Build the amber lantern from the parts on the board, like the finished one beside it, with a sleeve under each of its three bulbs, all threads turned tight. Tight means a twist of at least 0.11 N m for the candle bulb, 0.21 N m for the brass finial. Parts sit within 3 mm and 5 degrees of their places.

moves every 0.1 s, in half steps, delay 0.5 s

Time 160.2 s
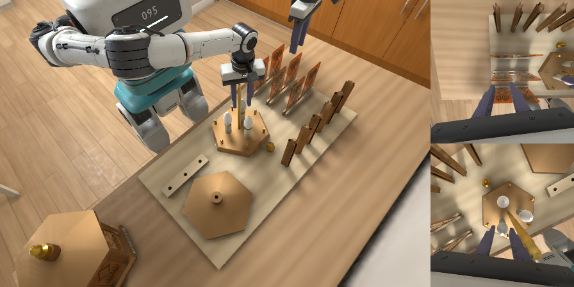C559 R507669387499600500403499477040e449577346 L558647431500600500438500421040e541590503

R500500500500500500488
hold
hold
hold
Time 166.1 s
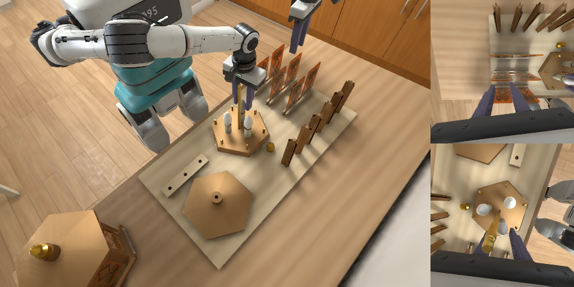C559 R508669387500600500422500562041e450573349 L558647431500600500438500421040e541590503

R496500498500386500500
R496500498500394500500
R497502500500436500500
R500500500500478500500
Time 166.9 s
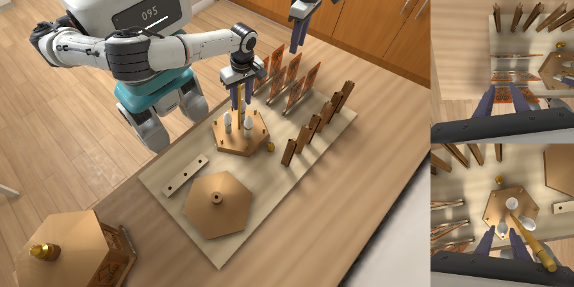C559 R507669387500600500414500448041e449579345 L558647431500600500438500421040e541590503

hold
hold
R500500500500508500500
R501500502500548500500
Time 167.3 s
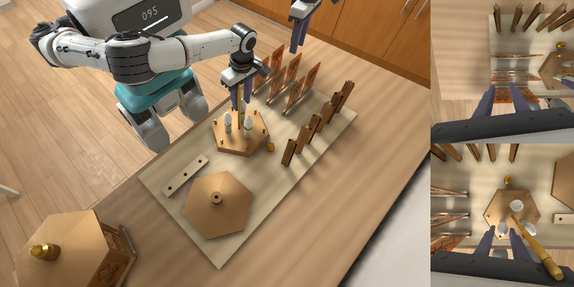C559 R507669387500600500420500440041e449579344 L558647431500600500438500421040e541590503

R504500502500590500496
R506500500500610500500
R506500500500614500500
R504500499500614500500
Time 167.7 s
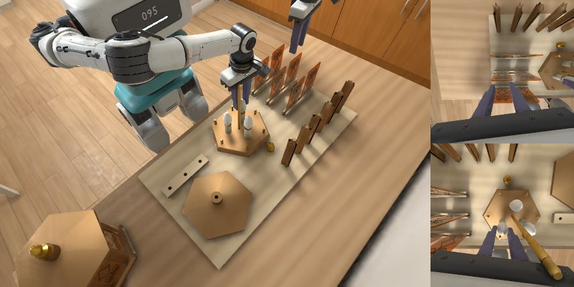C559 R506669387500600500420500441031e449579344 L558647431500600500438500421040e541590503

R504500499500604500500
R502500499500564500500
R500500500500522500500
hold
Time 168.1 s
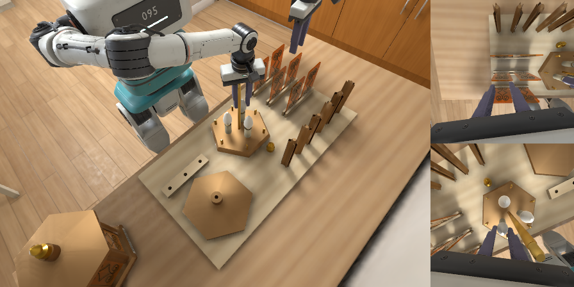C559 R507669387500600500400500494031e449577346 L558647431500600500438500421040e541590503

hold
R500500500500500500510
R500500500500498500509
R498500501500490500500
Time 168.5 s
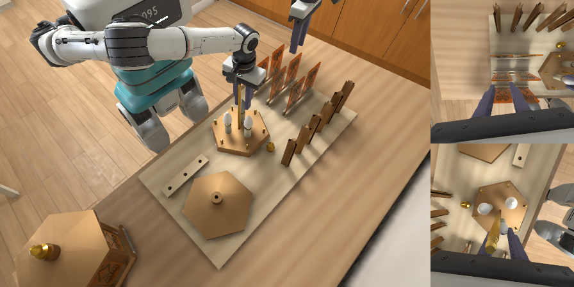C559 R508669386500600500421500561031e450574348 L558647431500600500438500421040e541590503

R498500501500476500500
R497500500500442500500
R497500500500410500500
R496500501500398500500
R494500500500396500500
R496500498500394500500
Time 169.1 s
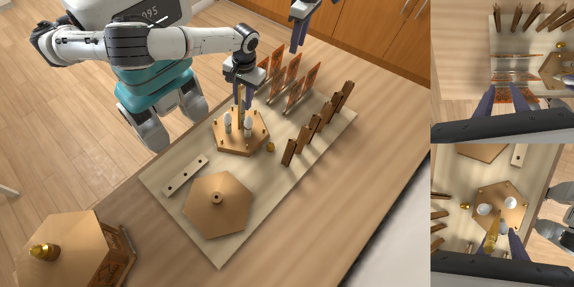C559 R508669387500600500420500559041e450574348 L558647431500600500438500421040e541590503

R496502498500400500500
R499500498500440500500
R500500500500480500500
hold
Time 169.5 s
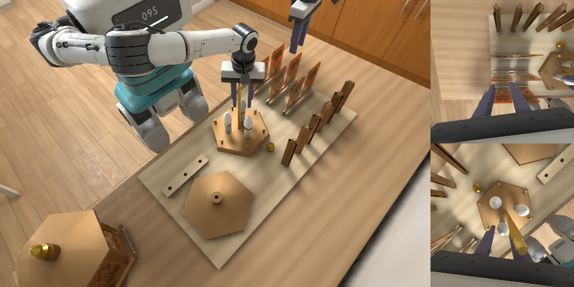C559 R507669387499600500400499504040e449577346 L558647431500600500438500421040e541590503

hold
R500500500500502500488
R500500500500504500500
R500500500500510500500
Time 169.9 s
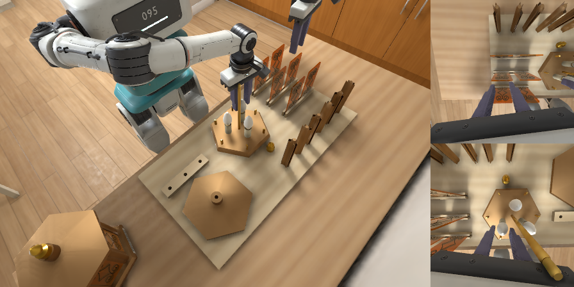C559 R506669386499600500419499441040e449580344 L558647431500600500438500421040e541590503

R501500502500522500500
R501500502500556500500
R504500502500590500496
R504500502500604500500
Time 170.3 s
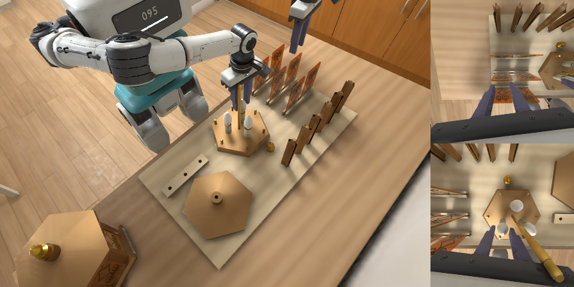C559 R507669387499600500420500440040e449580344 L558647431500600500438500421040e541590503

R506500500499606498500
R504500499500606500500
R504500499500598500500
R502500499500560500500
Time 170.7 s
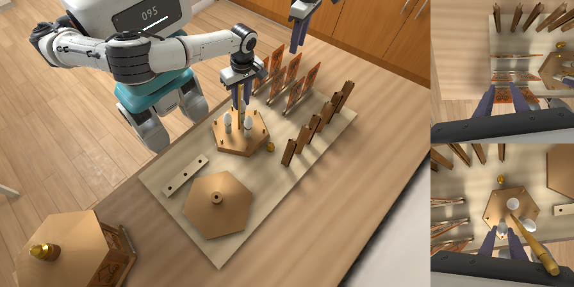C559 R507669387500600500408500460031e449579345 L558647431500600500438500421040e541590503

R500500500500522500500
hold
hold
R500500500500498500510
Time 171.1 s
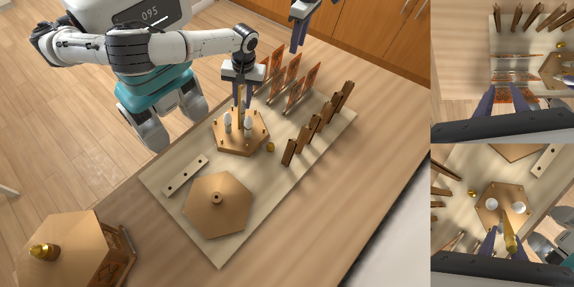C559 R508669387500600500408500539031e449576347 L558647431500600500438500421040e541590503

R500500500500496500509
R498500501500490500500
R498500501500476500500
R498500501500442500500
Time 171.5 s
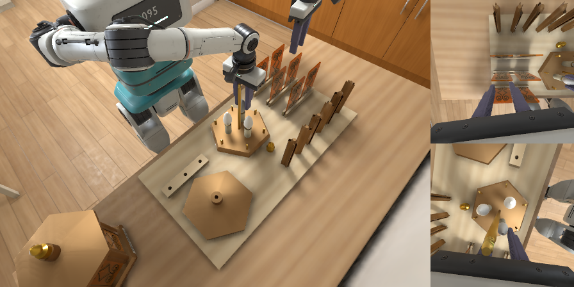C559 R508669386500600500422500563031e450574348 L558647431500600500438500421040e541590503

R497500500500412500500
R494500500500398500500
R494500500500394500500
R496500501500394500500
